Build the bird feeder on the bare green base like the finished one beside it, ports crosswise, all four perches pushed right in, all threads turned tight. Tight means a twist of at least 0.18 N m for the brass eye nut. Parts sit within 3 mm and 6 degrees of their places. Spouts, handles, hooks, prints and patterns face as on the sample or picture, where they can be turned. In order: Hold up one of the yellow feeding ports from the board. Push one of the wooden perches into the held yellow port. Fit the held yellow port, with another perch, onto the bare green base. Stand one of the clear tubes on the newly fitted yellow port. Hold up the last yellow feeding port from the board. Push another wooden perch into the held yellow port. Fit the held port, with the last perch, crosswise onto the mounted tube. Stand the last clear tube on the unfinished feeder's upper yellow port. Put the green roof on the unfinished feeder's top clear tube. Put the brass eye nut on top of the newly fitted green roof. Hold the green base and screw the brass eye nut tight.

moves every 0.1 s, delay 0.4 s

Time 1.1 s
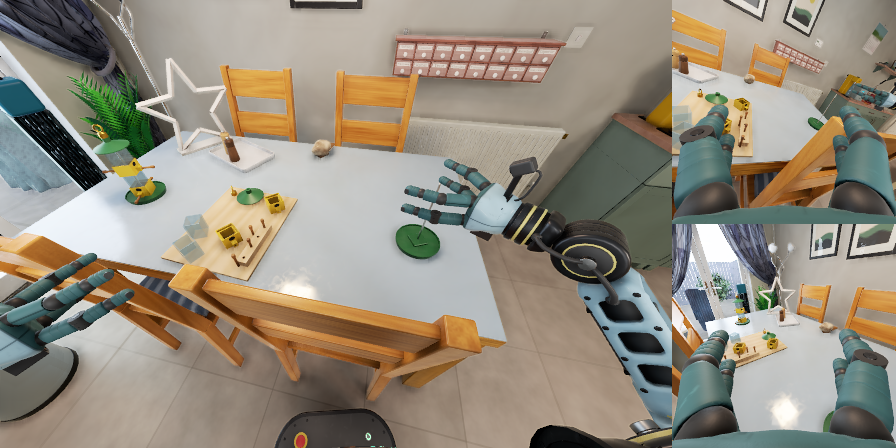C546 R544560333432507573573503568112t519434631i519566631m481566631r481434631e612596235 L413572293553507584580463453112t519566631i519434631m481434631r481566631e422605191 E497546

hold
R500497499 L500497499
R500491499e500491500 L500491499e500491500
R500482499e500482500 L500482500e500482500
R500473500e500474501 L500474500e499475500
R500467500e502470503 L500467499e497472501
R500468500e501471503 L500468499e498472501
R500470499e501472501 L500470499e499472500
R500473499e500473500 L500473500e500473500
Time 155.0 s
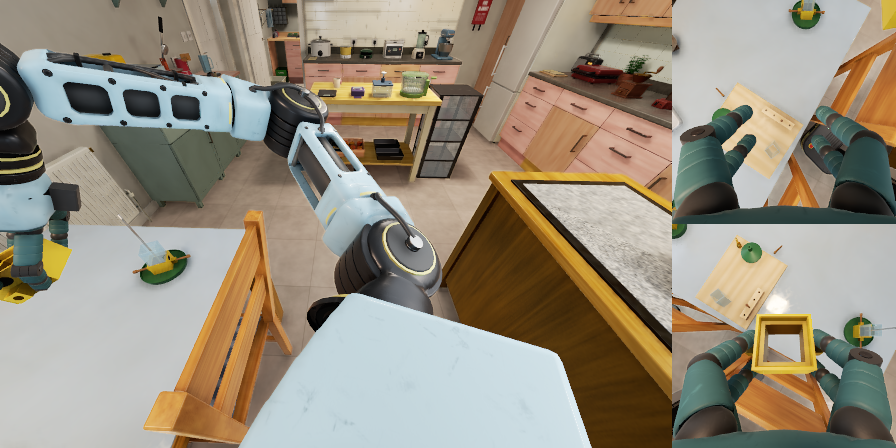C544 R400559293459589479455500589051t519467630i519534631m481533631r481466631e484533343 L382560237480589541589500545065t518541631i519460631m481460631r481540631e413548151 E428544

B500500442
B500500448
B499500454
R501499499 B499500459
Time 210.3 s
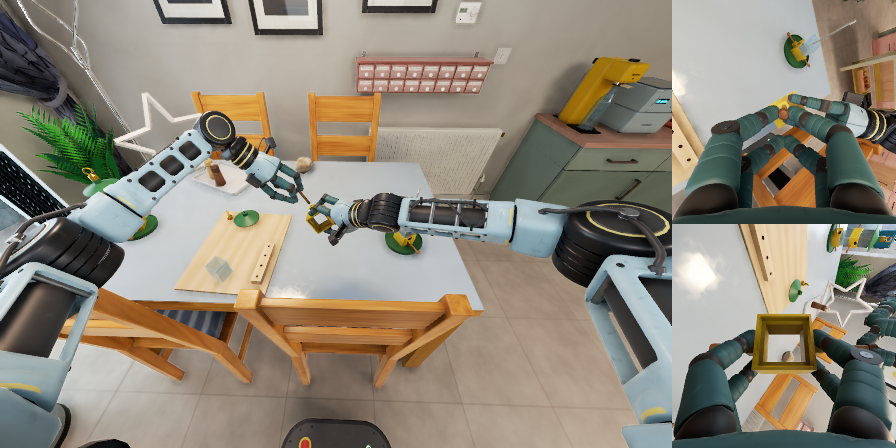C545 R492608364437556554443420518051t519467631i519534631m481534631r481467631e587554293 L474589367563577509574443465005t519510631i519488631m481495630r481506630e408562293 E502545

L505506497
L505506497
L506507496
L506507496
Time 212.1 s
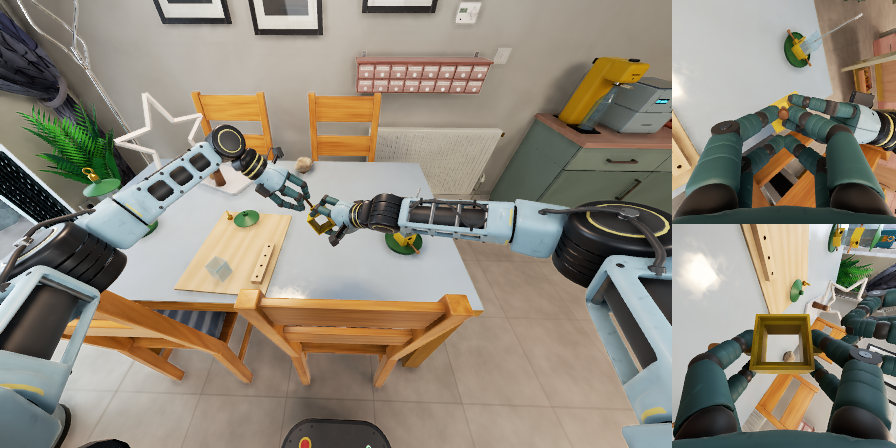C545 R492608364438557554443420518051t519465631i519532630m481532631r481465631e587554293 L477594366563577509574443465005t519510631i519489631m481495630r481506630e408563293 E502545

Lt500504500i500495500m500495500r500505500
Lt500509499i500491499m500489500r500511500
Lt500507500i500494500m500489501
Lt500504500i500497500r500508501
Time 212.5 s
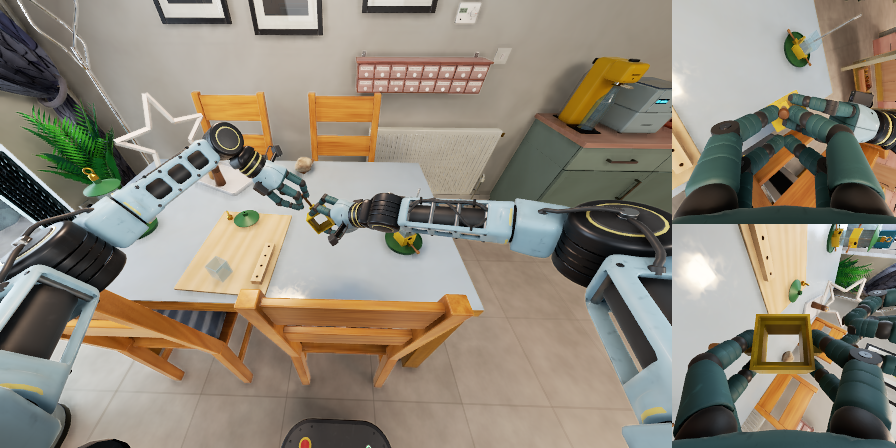C545 R492608364437556554443420518051t519466631i519532630m481532631r481465631e587554293 L476594366563577509574443465010t519512631i519487631m481493630r481508630e408563293 E502545

L500498499
L498495500m500498500
L495491500
L493488501m500499500r500501500
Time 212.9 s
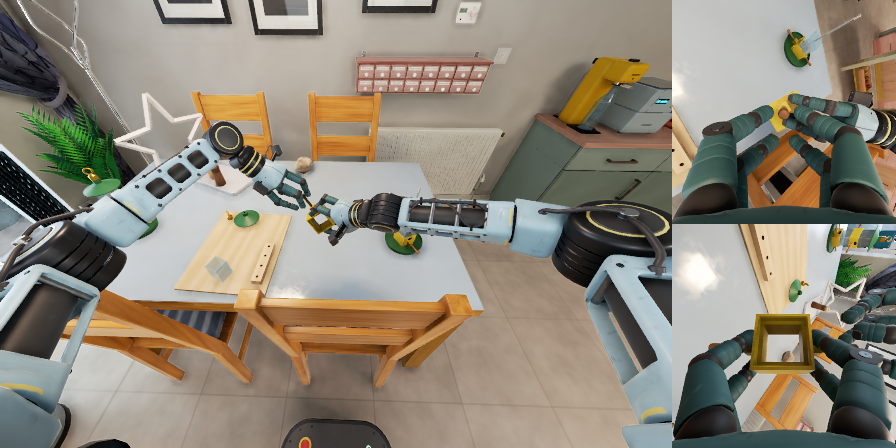C545 R492608364437556554443420518051t519466631i519532630m481532631r481465631e587554293 L476593366563577509574443465023t519520631i519480631m481484631r481517630e408563293 E502545

L492488501
L494491500
hold
hold
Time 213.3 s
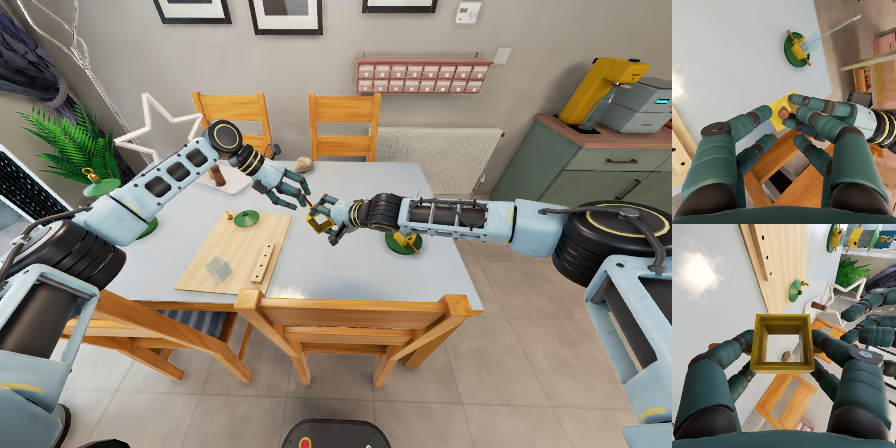C545 R492608364437556554443420518051t519466631i519532630m481532631r481465631e587554293 L475592366563577509574443465024t519520631i519480631m481481631r481519631e408562293 E502545

hold
hold
R508496500500500501500 L495494500502503502500t500512500i500488500m500487500r500512500
R516493502499501502500 L489490501505506504500t500521500i500479500m500479500r500521500
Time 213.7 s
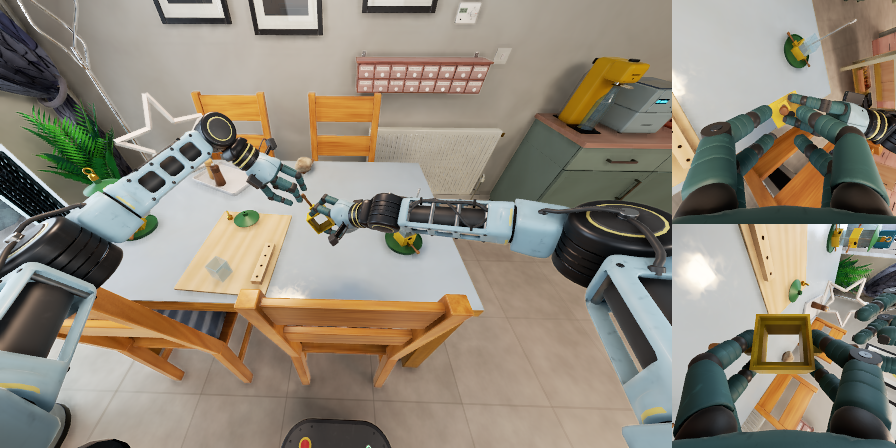C545 R492608364437556554443420518051t519466631i519532630m481532631r481465631e587554293 L473589367563577509574443465024t519520631i519480631m481481631r481520631e407561293 E502545

R529487502498504503500 L483490501509513507500m500481500
R540483501495508506500 L480495500514519511500
R550480498492512509500e535488479 L478501498517525514500
R555478495489516513500e539492474 L479506497519528516500
R555478493487519515500e540494470 L479509496519531516500
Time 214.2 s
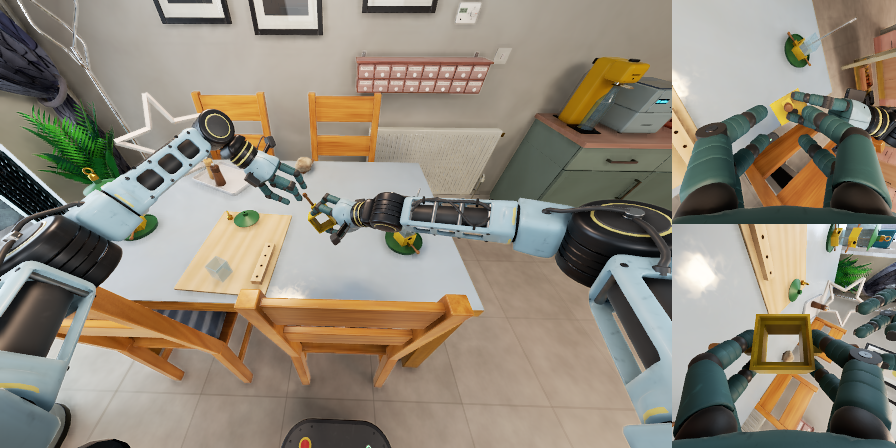C545 R495607365437556554444419518051t519466631i519532630m481532631r481465631e590552292 L471588367562578508574446460051t519534631i519467631m481468631r481532632e408559293 E502545

R554479492485521517500e538498468 L480512495518532517500
R552480492484523517500e533501469 L480513495517533517500
R549482494484523518500e528500470 L481514495516534517500
R547483496484524518500 L481514494514535517500e499499500
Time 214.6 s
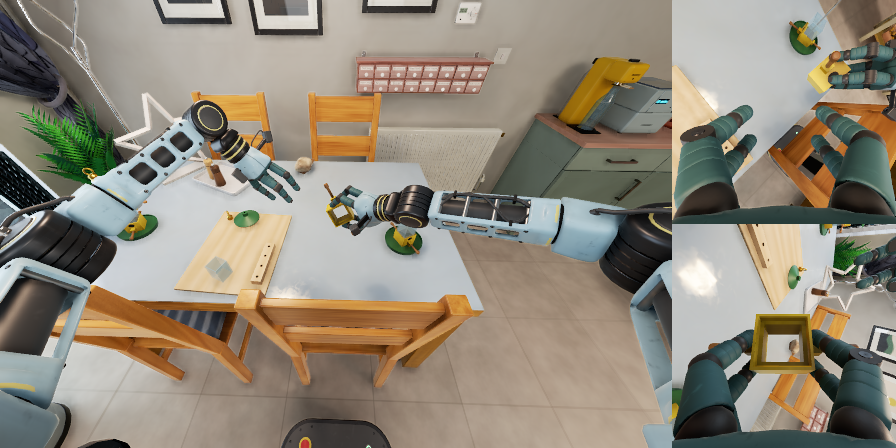C545 R510601364439554558457416533051t519466631i519532630m481532631r481465631e603550284 L464589367552585509566467432065t519541631i519460631m481460631r481540631e406558293 E502545

R544484499484524519500 L482514494513536517500
R542484503483525519500 L482513494512536516500
R540486506483525519500 L482515493511536516500
R539487510483525519500 L482515494509536516500
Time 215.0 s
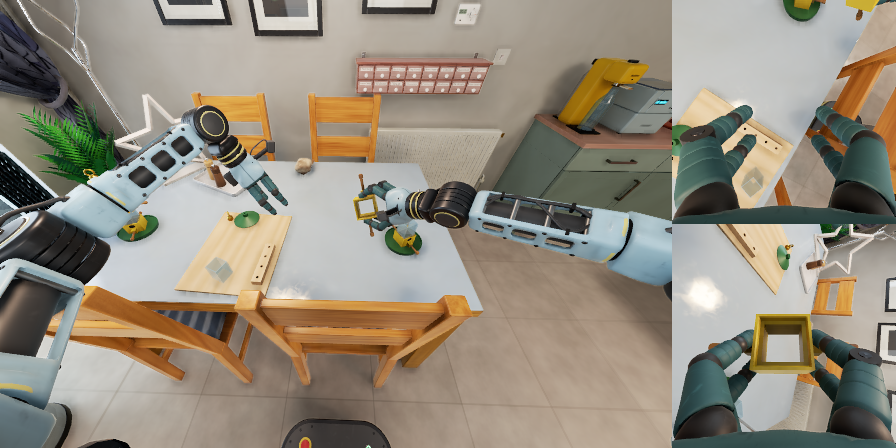C545 R527594363444553563484418555051t519466631i519532630m481532631r481465631e613549274 L457593366538592509539493408065t519541631i519459631m481460631r481540631e405557292 E502545

R537488513484524519500 L482515494508537517500
R535490517484524519500 L483515494507537517500
R533491521484524519500 L483515493506537517500
R530493524484524518500 L483514493504537516500
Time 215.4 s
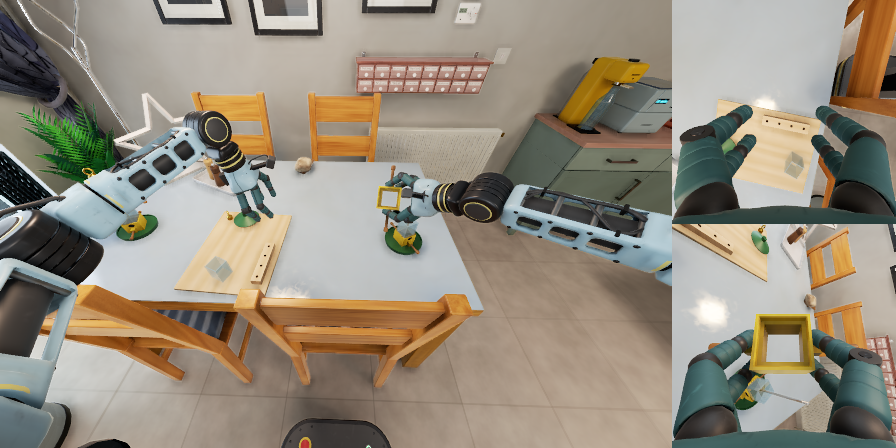C545 R543589365451555568522433570051t519466631i519532630m481532631r481465631e617549268 L450599365523597509493511401065t519541631i519459631m481460631r481540631e403557291 E502545

R528495526485523517500 L483514493503538516500e497497498
R525497527486522516500 L483514493502538516500
R523499528487520515500 L483513493501538517500
R520501527488519514500 L483513493499538517500
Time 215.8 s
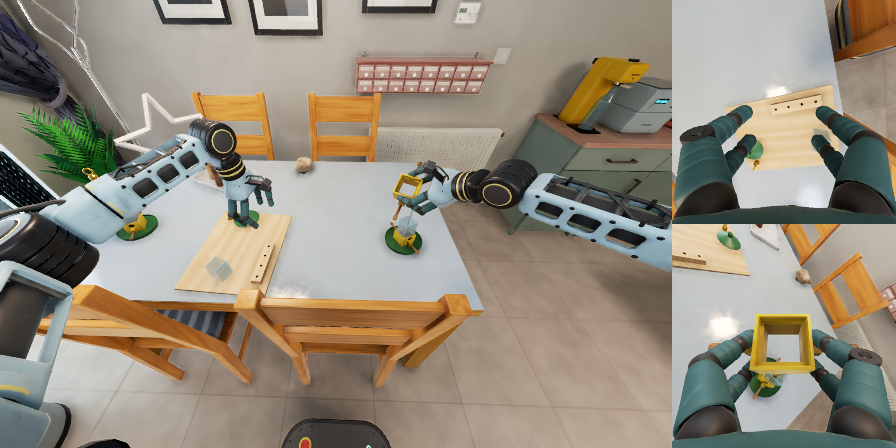C545 R553586370457558570551452571051t519466631i519532630m481532631r481465631e617549267 L445603363510599510456513411065t519541631i519459631m481460631r481540631e402557291 E502545

R518503527489518513500 L483513493498537517500
R517507526490516512500 L484513493497537516500
R515510524491515511500 L484513493496537516500
R512515521492513509500 L485512493495537516500
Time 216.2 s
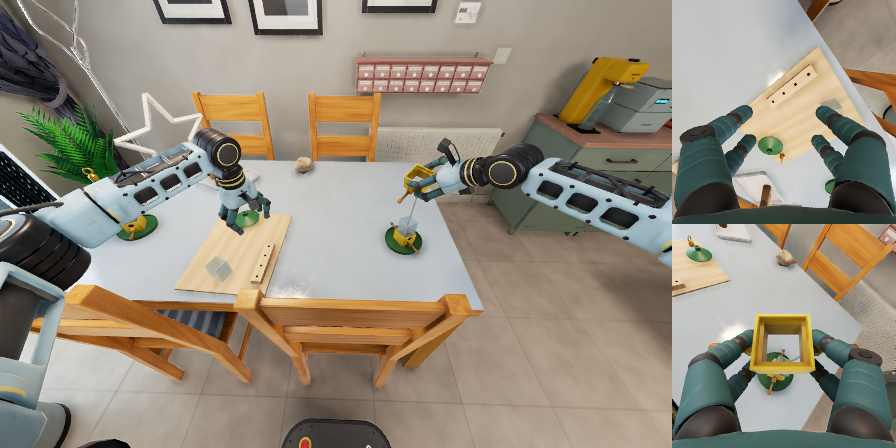C545 R561586380463562569574474562051t519466631i519532630m481532631r481465631e614548272 L439608361496599511421504438065t519541631i519459631m481460631r481540631e401557290 E502545

R510521518493511508500 L485512493494537517500
R506527512e487510513 L485512493493537517500e499498499
R503532506498504503500e490511508 L485512493492537517500e500496501
R501540501e493514506 L485512493490536517500
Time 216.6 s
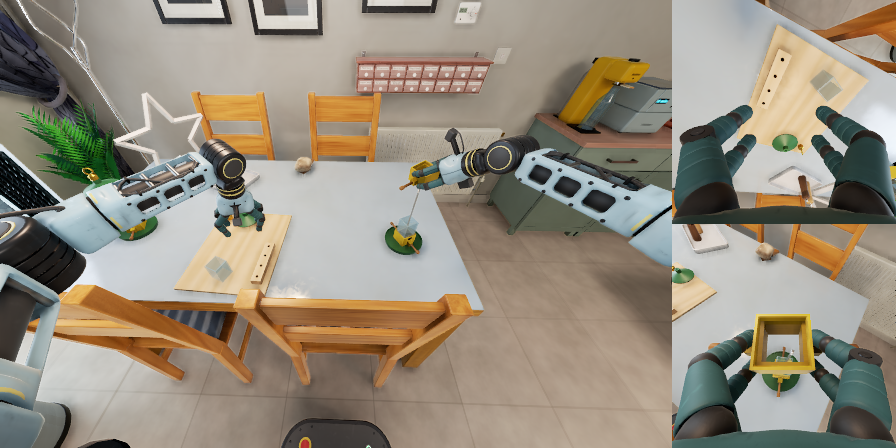C545 R567588388466565568586492550051t519466631i519532630m481532631r481465631e609550278 L433612359483598513404486476065t519541631i519459631m481460631r481540631e399557289 E502545

R501548499 L486512492489536517500
R501554499 L486512493489536517500
R500557499i501468489m501468490r501534489 L486512493488535517500
R499556498 L486512494487535518500
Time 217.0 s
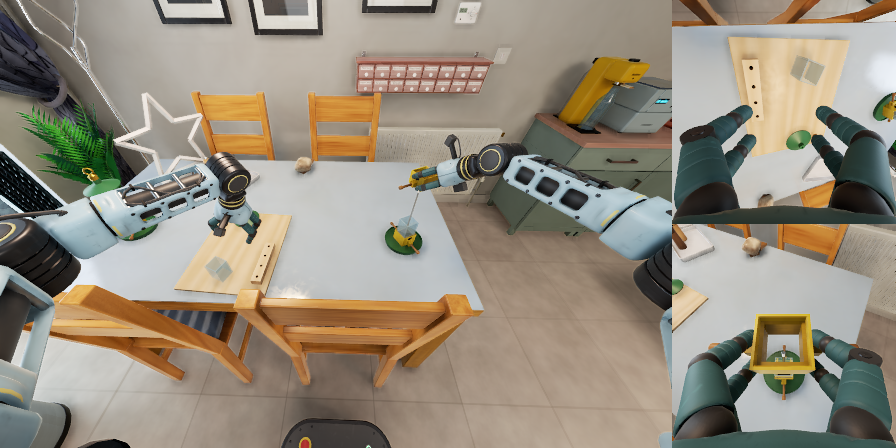C545 R569598393468567567590500543051t519466631i519532630m481532631r481465631e605554281 L428616358470594515407467519065t519541631i519459631m481460631r481540631e399556288 E502545

R499553498 L486512494486534518500
R499544498 L487513494486534518500
R500533498 L488513493485533518500
R500520498 L488513494484532518500
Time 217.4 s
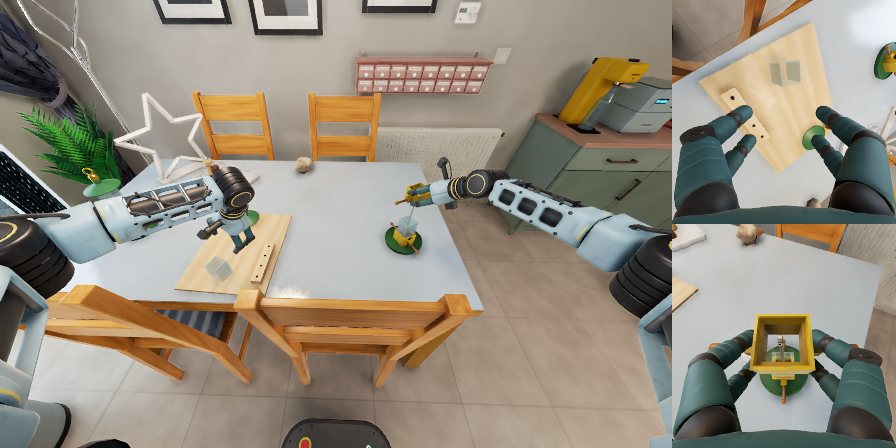C545 R569618393468567567590501543051t519466631i519532630m481532631r481465631e603562283 L423621356457589518434456561065t519541631i519459631m481460631r481540631e398556287 E502545

R500509498 L488513494484531518500
L488514494483530518500
L488515494484529518500
L489516495484527517500e505500504
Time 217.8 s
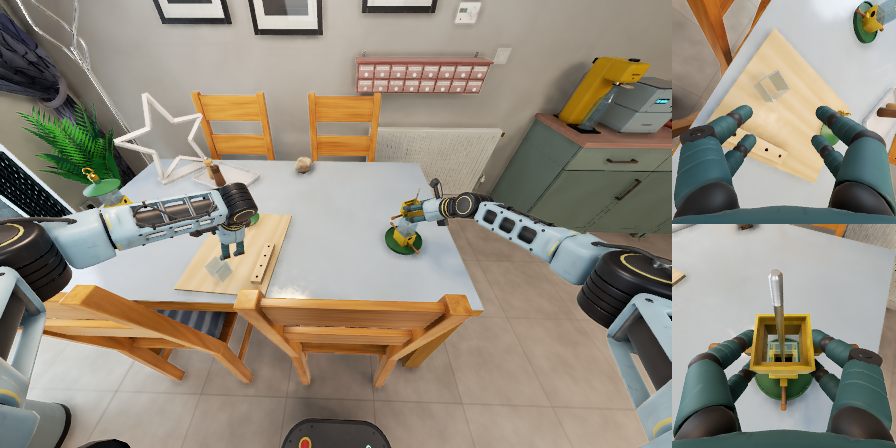C545 R569630393468567567590500543051t519466631i519532630m481532631r481465631e599569284 L419625354449583521467458584065t519541631i519459631m481460631r481540631e398557287 E502545

L489517496484525516500
L489519497484524516500
L488521497485522515500
L488523498488517512500
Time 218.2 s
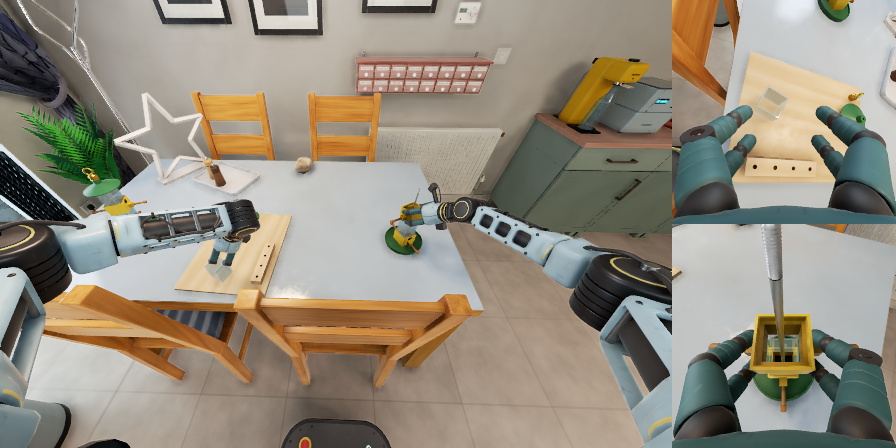C545 R569631393468567567590500543051t519466631i519532630m481532631r481465631e599570284 L414630353439575526510474596065t519541631i519459631m481460631r481540631e399557288 E502545

L489523499492512508500
L493517500
L497509500498503502500
hold
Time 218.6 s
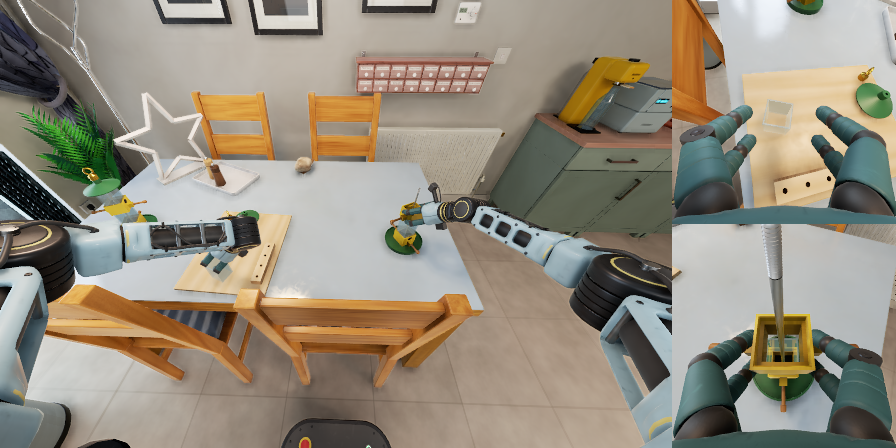C545 R569631393468567567590500543051t519466631i519532630m481532631r481465631e599569284 L411636352435570529535493594065t519541631i519459631m481460631r481540631e400558289 E502545

hold
hold
hold
hold
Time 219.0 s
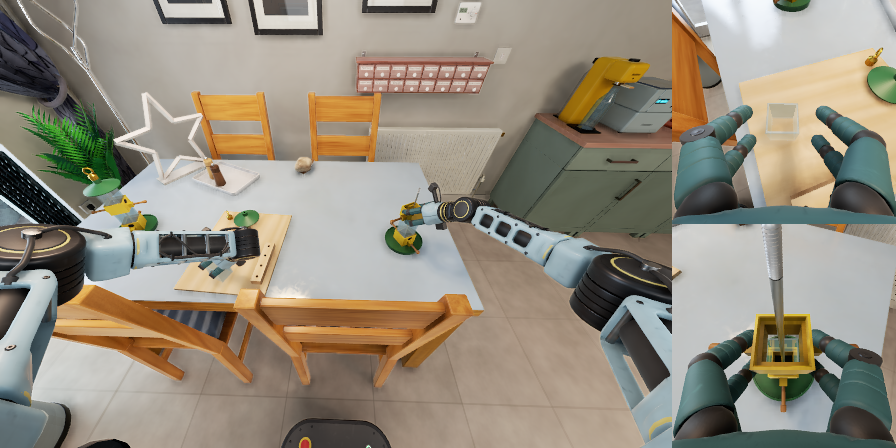C545 R569631393468567567590500543051t519466631i519532630m481532631r481465631e599569284 L409641353433568531542500591065t519541631i519459631m481460631r481540631e402560290 E502545

hold
R499498498
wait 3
R498501498
R498504498500501499500
R498507498
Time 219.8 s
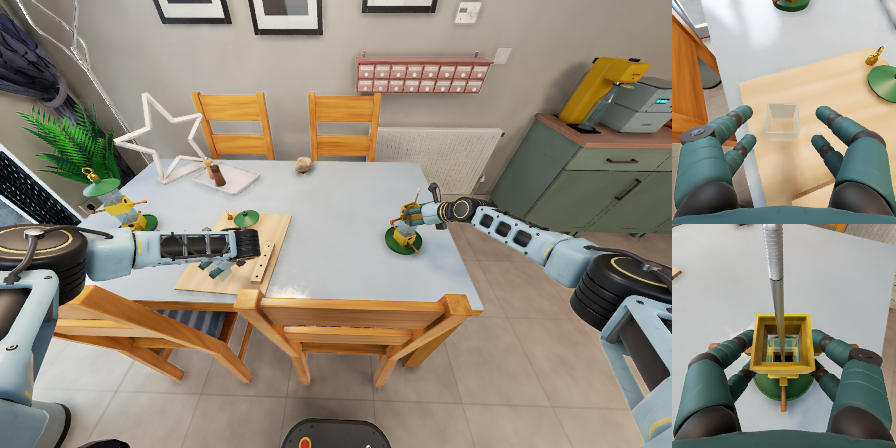C545 R569631393468567567590500543051t519466631i519532630m481532631r481465631e599569284 L409641353433568531542500591065t519541631i519459631m481460631r481540631e402560290 E502545

R499508498
R499508498
R500508499
R500508499
R499507498
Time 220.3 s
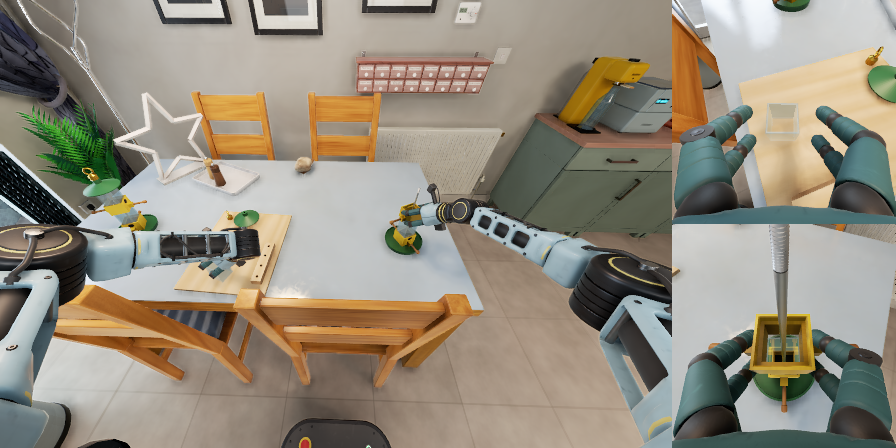C545 R568633393469567567591500542051t519466631i519532630m481532631r481465631e598570284 L409641353433568531542500591065t519541631i519459631m481460631r481540631e402560290 E502545

R500505498
hold
hold
hold
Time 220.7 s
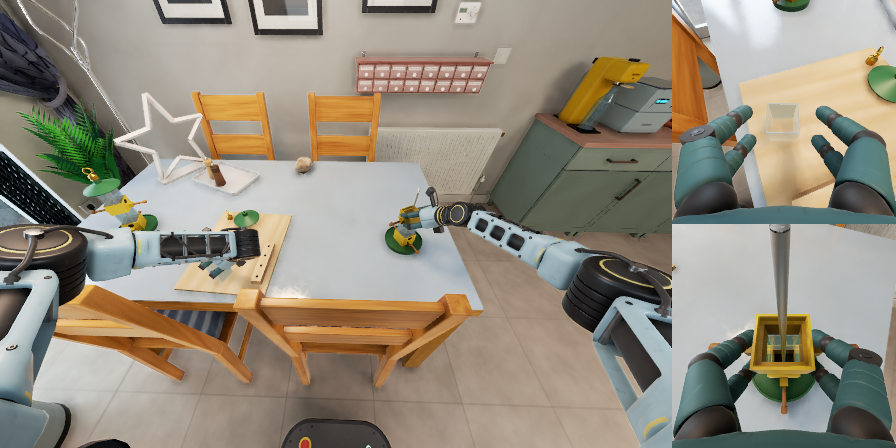C545 R568636393469567567591500542051t519466631i519532630m481532631r481465631e597572284 L409641353433568531542500591065t519541631i519459631m481460631r481540631e402560290 E502545

Rt500517497i501475494m501476494r501526493
Rt500506500i500491499m500492499r500509499
Rt500499500i500501500m500501500r500499500
Rt500497500i500503500m500503500r500497500
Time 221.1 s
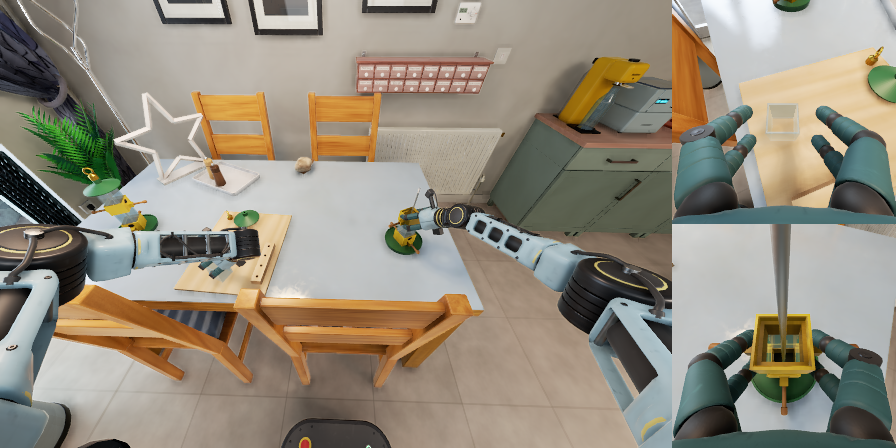C545 R569637393469567567591500542051t519465631i519533631m481533631r481465631e597572284 L409641353433568531542500591065t519541631i519459631m481460631r481540631e402560290 E502545

Rt500495500i500504500m500504500r500495500
Rt500491500i500510500m500510500r500491500
Rt500493500r500493500
Rt500497500i500506500m500506500r500496500
Ri500502500
R501495495e503494500
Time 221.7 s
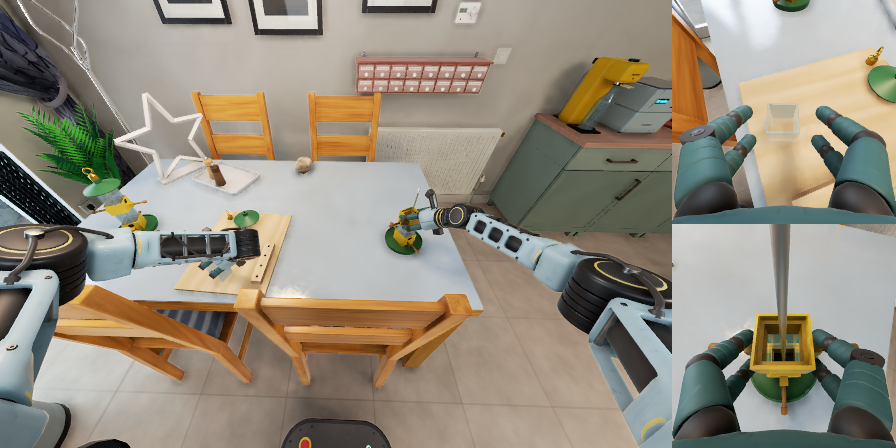C545 R569637393469567567591500542062t519460631i519538631m481538631r481460631e597572284 L409641353433568531542500591065t519541631i519459631m481460631r481540631e402560290 E502545

R503491491
R506485484
R508479479
R510476475 L500499498
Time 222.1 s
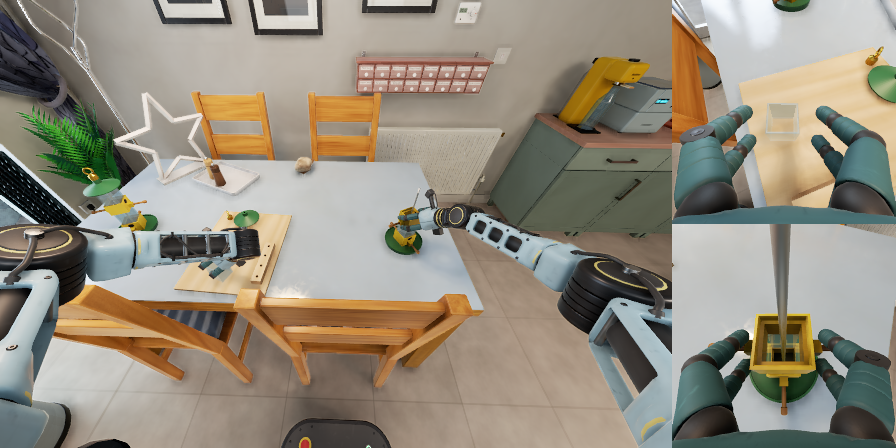C545 R569637393469567567591499542071t519456631i519544631m481543631r481456631e597572284 L409641353433568531542500591065t519541631i519459631m481460631r481540631e402560290 E502545

R510476474
R509479477
R506484482
R503490488
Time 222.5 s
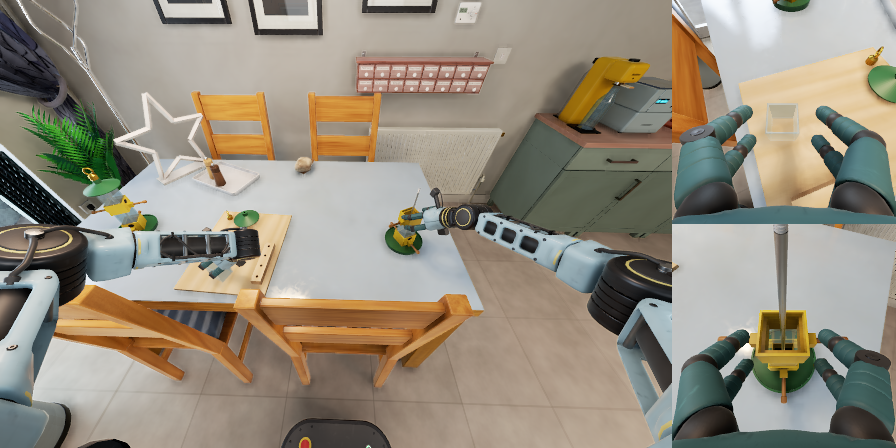C545 R571631387469567568591499542071t519456631i519544631m481543631r481456631e605566280 L409641353433568531542500591065t519541631i519459631m481460631r481540631e402560290 E502545

R501495493
hold
hold
hold
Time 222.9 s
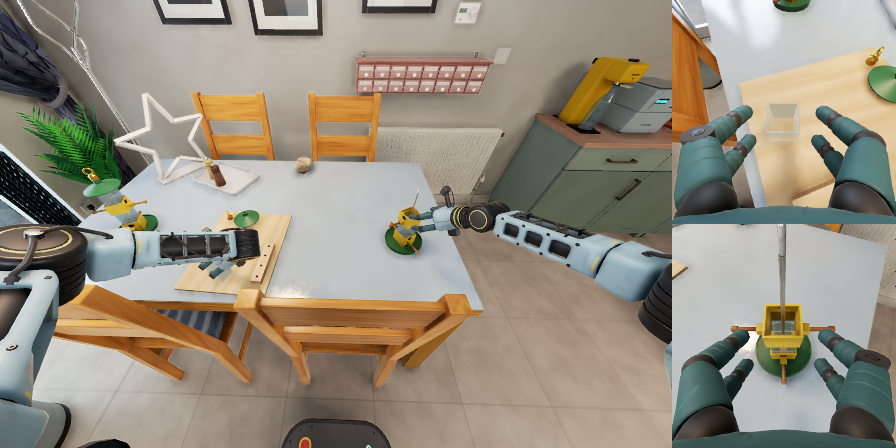C545 R574626382469567568591499542071t519456631i519544631m481543631r481456631e611562275 L409641353433568531542500591065t519541631i519459631m481460631r481540631e401560290 E502545

L497506499
L495514500
L492523501
L491528502500500499500
L491528502
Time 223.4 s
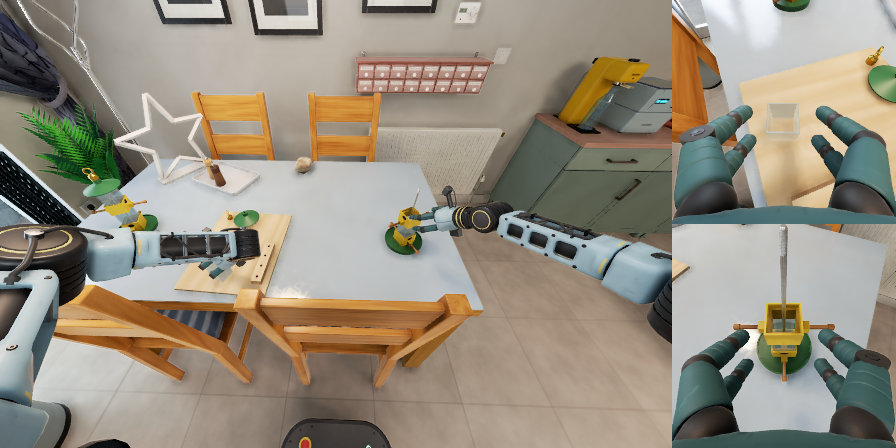C545 R574625381469567567591500542071t519456631i519544631m481543631r481456631e611561274 L409641353433568531542500591065t519541631i519459631m481460631r481540631e402560290 E502545

L492524502
L493519502
L495515501
L497509500
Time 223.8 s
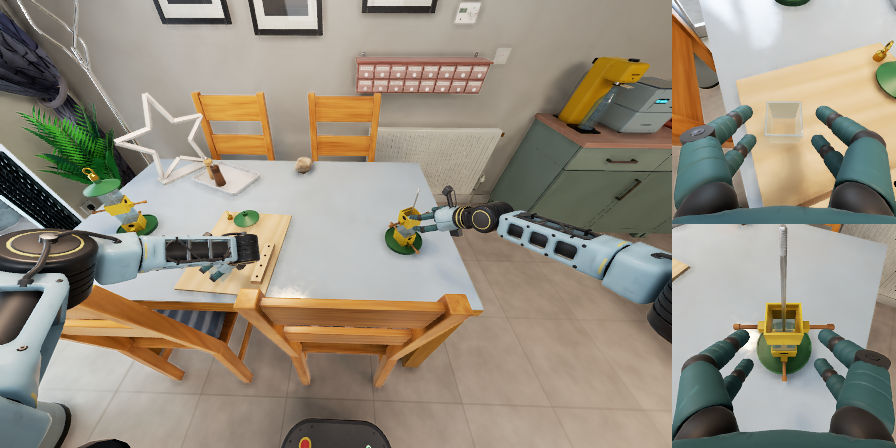C545 R574625381469567567591500542071t519456631i519544631m481543631r481456631e611561274 L406649353433568530542500591065t519541631i519459631m481460631r481540631e404565290 E502545

hold
hold
Lt500494500i500506500m500506500r500494500
Lt500488500i500512500m500512500r500488500
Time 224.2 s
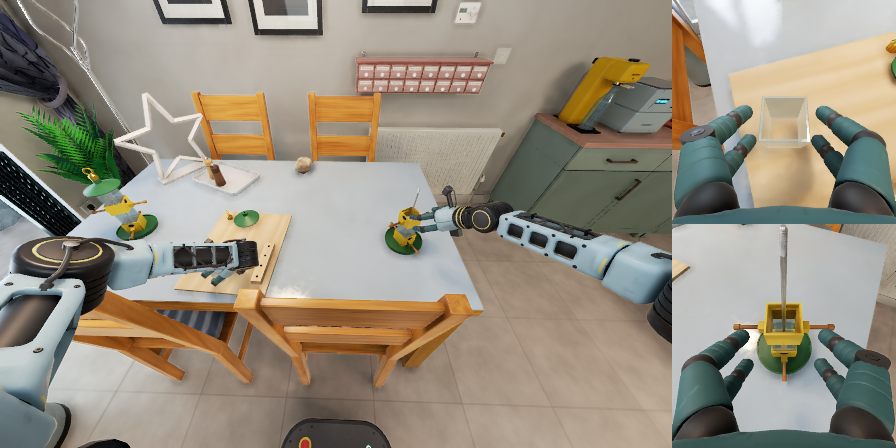C545 R574625381469567567591500542071t519456631i519544631m481543631r481456631e611561274 L404655354433568530542500591065t519541631i519459631m481460631r481540631e405568291 E502545

Lt500488500i500512500m500512500r500488500
Lt500488500i500512500m500512500r500488500
Lt500498500i500503500m500503500r500497500
Lt500494499i500510498m500510498r500490498
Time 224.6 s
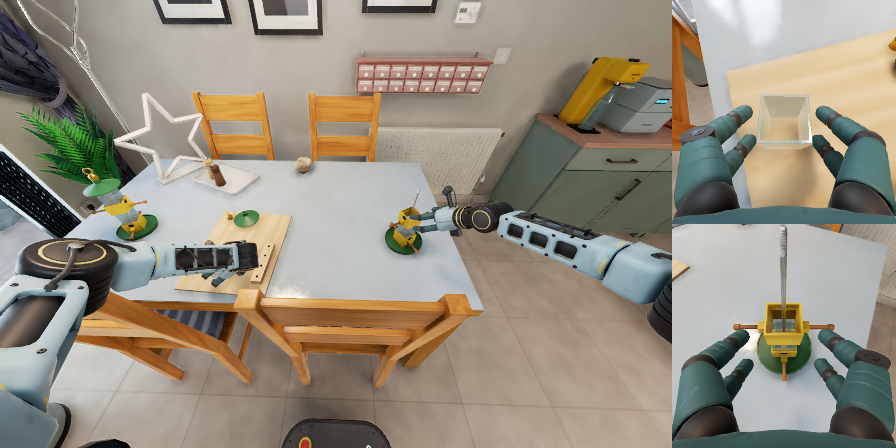C545 R574625381469567567591500542071t519456631i519544631m481543631r481456631e611561274 L404656354434568530542500591060t519538631i519462631m481462631r481538631e405568291 E502545

Lt500489497i500519495m500519495r500483495
Lt500487496i500521494m500521494r500480494
Lt500488497
hold
hold
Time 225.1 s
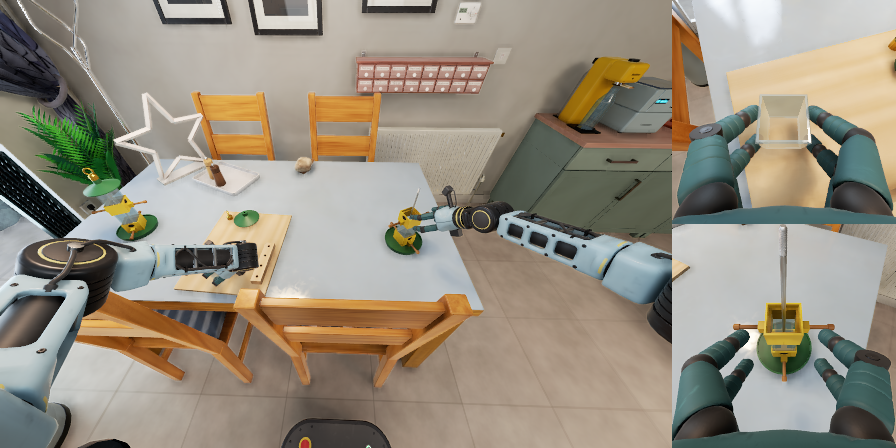C545 R574625381469567567591500542071t519456631i519544631m481543631r481456631e611561274 L404656354434568530542500591044t519529631i519470631m481470631r481530631e405568291 E502545

L500494499
L500489499
L500481499
L500475499
L500467500
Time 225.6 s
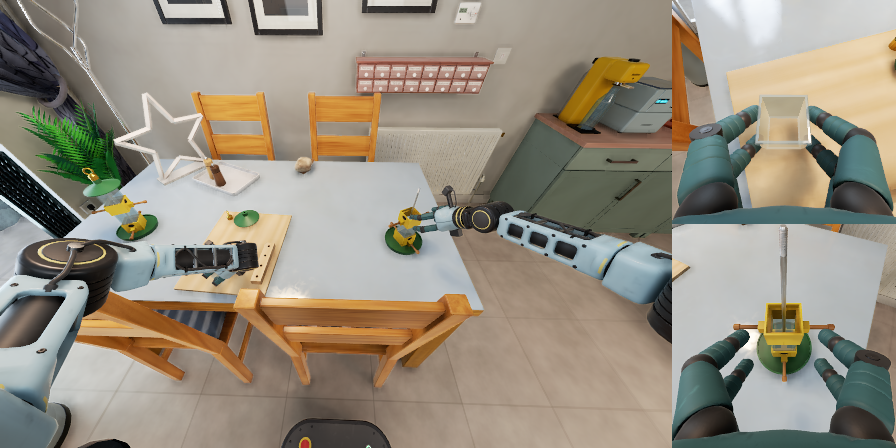C545 R574625381469567567591500542071t519456631i519544631m481543631r481456631e611561274 L404656354434568530542500591043t519529631i519470631m481470631r481529631e405568291 E502545

L499464499e490480497
L499466499
L499473499
L500483499
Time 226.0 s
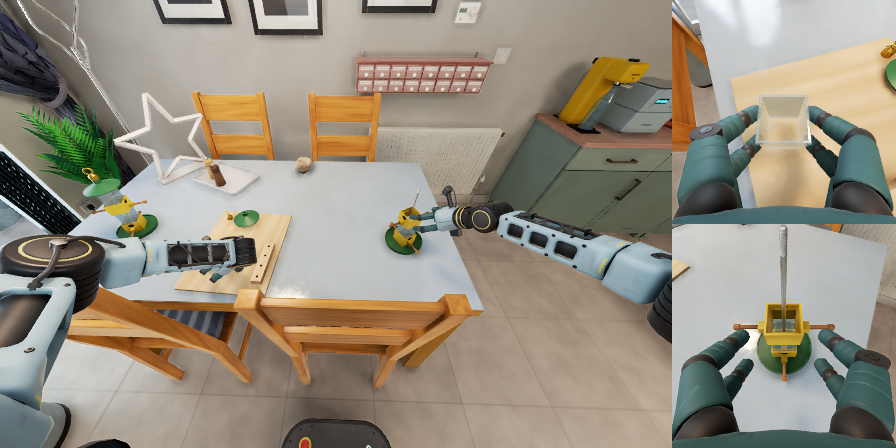C545 R574625381469567567591500542071t519456631i519544631m481543631r481456631e611561274 L404648354434568531542500591043t519529631i519470631m481470631r481529631e402564289 E502545

L500491499
hold
hold
hold
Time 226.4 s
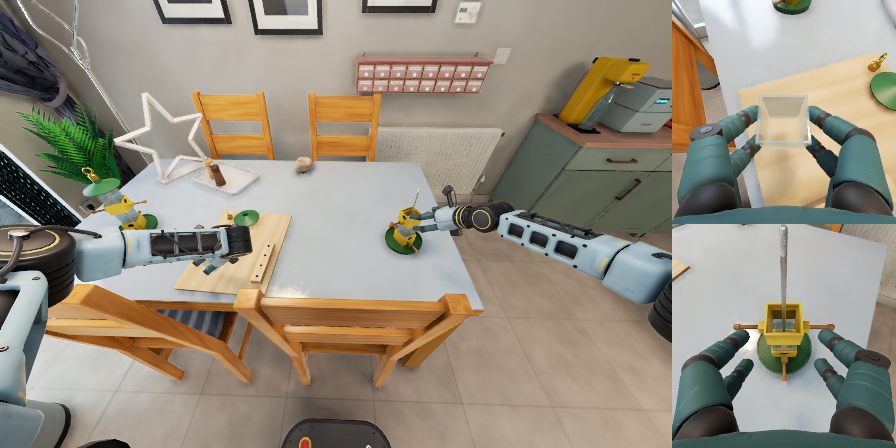C545 R574625381469567567591500542071t519456631i519544631m481543631r481456631e611561274 L404639354434568531542500591043t519529631i519470631m481470631r481529631e399558288 E502545

hold
B500501494
B499504484
R500499499 B497506472
B496508461
B496511451
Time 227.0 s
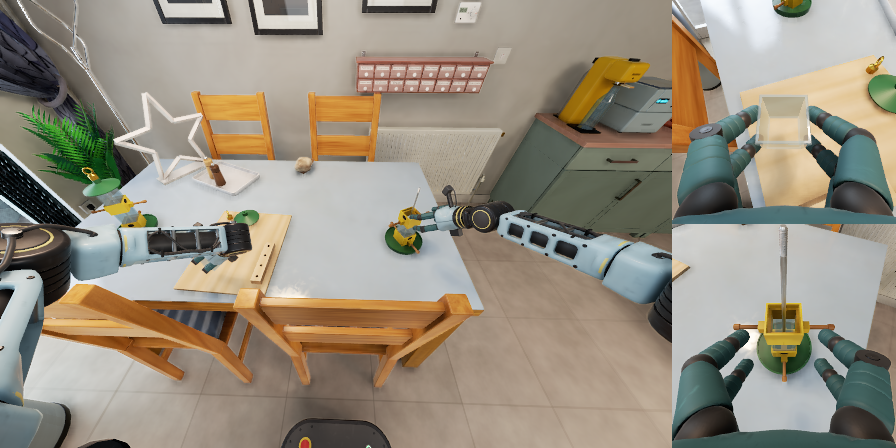C545 R574625381469567567591500542071t519456631i519544631m481543631r481456631e612561274 L404638354434568530542500591043t519529631i519470631m481470631r481529631e399558289 E502545

B496513442
B495514435
B495515430
B495516425
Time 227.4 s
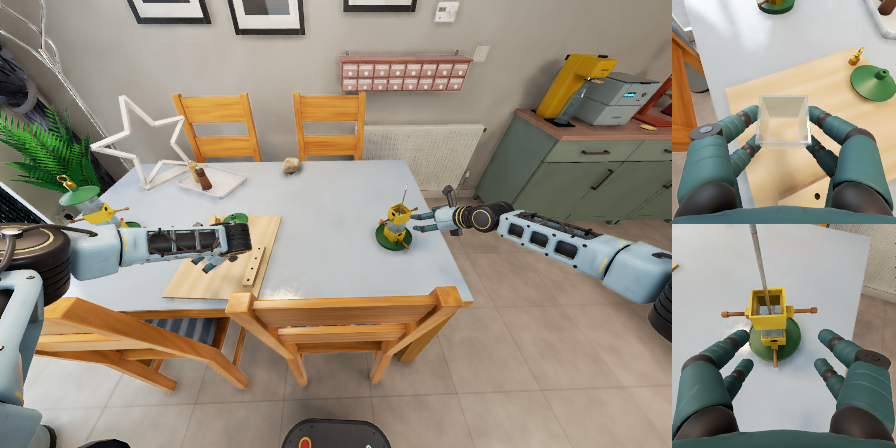C545 R574625381469567567591499542071t519456631i519544631m481543631r481456631e612561272 L404638354434568530542500591043t519529631i519470631m481470631r481529631e400558290 E502545

B494517422
B494517422
B494517423
B495516426
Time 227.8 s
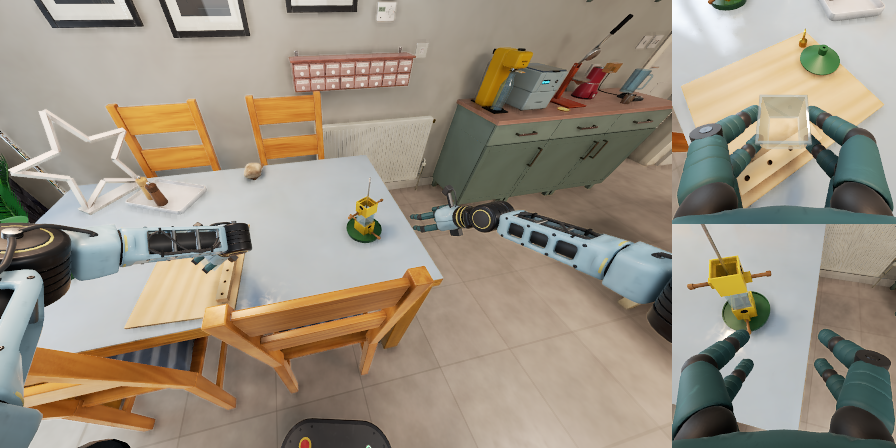C545 R574625381469567567591500542071t519456631i519544631m481543631r481456631e611561274 L404638354434568530542500591043t519529631i519470631m481470631r481529631e399558288 E502545

B495515430
B495514436
B496512444
B496510453
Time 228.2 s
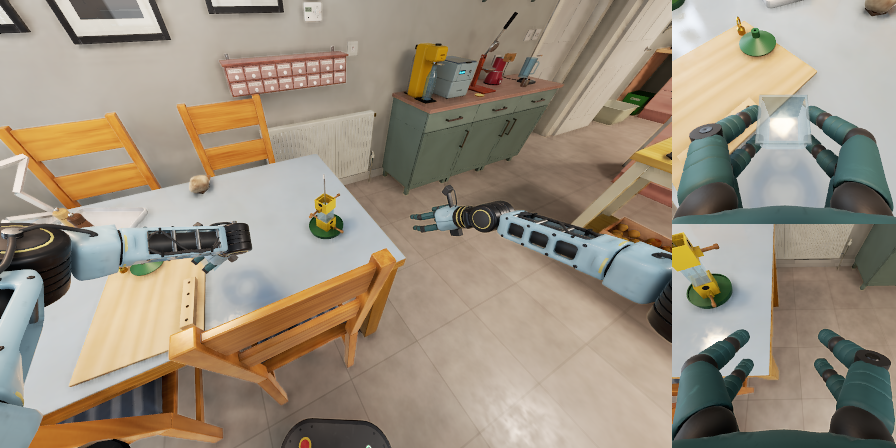C545 R574625381469567567591500542071t519456631i519544631m481543631r481456631e612561271 L404638354434568530542500591043t519529631i519470631m481470631r481529631e400558291 E502545

B497508463
B498506474
B499503486
hold
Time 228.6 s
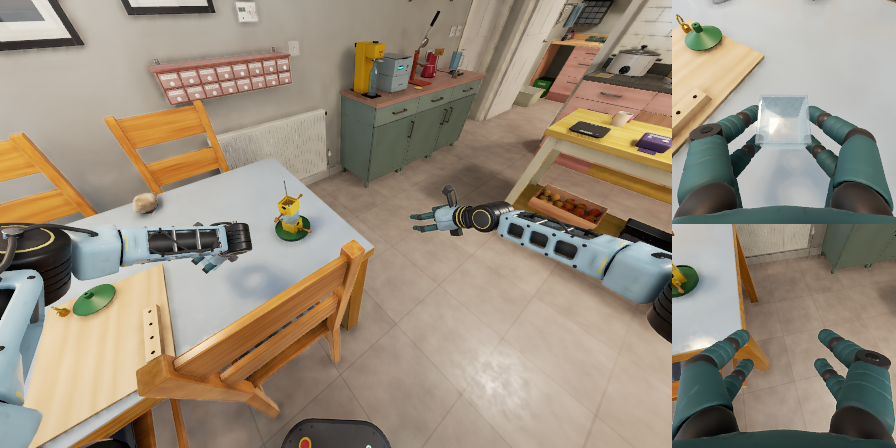C545 R574625381469567567591500542071t519456631i519544631m481543631r481456631e611561275 L404638354434568530542500591043t519529631i519470631m481470631r481529631e399558288 E502545

hold
L500499499
hold
hold
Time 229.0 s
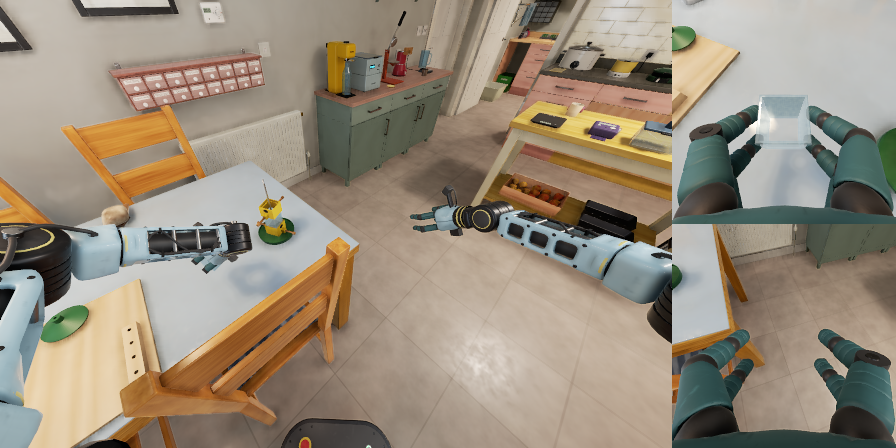C545 R574625381469567567591500542071t519456631i519544631m481543631r481456631e611561275 L404638354434568530542500591043t519529631i519470631m481470631r481529631e399558288 E502545

E507499
E529499
E561498
E594497
E618496
